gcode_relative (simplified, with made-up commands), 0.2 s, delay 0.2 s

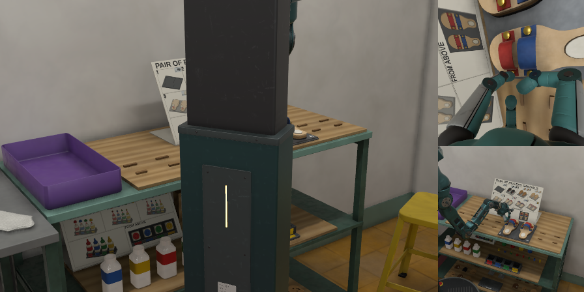R 520 260 72, 38 13 -91, -86 -30 -40, 10, tips 0 -1 153, 17 10 112, -17 10 113. Base. Camera -1228 -475 636, 86 40 -32, 42 -91 -1

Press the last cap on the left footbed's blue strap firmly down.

G91 G1 X0.1 Y-0.1 Z-4.9
